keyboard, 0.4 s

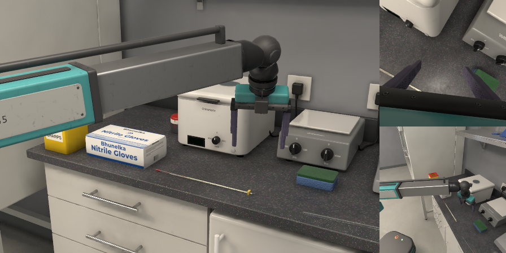R 184 413 1102, 4 95 31, 99 0 -13, 115. Camera 510, 0 32 95, 100 0 0

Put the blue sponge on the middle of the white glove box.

> d88 f8 s32 i4 e14 l1
